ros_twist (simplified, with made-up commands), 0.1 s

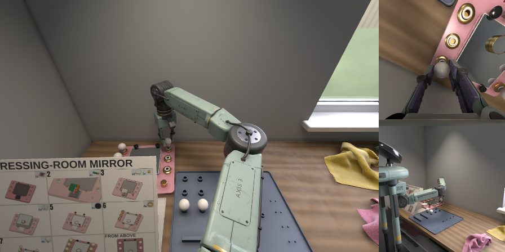R 808 102 83, 0 0 -100, -48 87 0, 34. Base. Camera 244 0 549, 83 0 -56, 0 -100 0

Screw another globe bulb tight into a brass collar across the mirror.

twist: {linear: {x: -0.001, y: 0.000, z: -0.029}, angular: {x: 0.00, y: 0.00, z: 0.05}}
gripper: {position: 0.030}
cmd_vel: {linear: {x: 0.000, y: 0.000}, angular: {z: 0.00}}
